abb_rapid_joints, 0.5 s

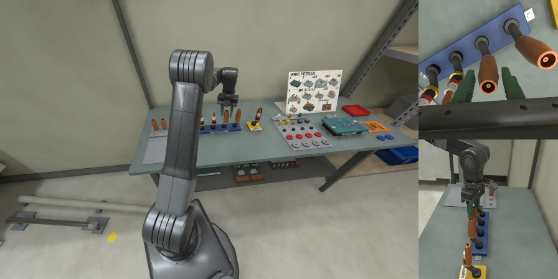R joints 44 47 55 0 78 2, 466 -478 135, 0 0 -100, -72 -69 0, 41. Torso joints 431. Base. Camera -97 -43 620, 62 -35 -70, -49 -87 0
MoveAbsJ [43.6,47.0,55.4,-0.2,77.6,2.5], vmax, fine, tool0;
g_MoveTo 41.1;
Set_torso [431.4];
Set_base [0.0,0.0,0.0];

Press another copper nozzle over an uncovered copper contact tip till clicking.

MoveAbsJ [40.5,43.0,51.0,-0.1,86.0,3.7], vmax, fine, tool0;
Set_base [0.0,0.1,0.0];
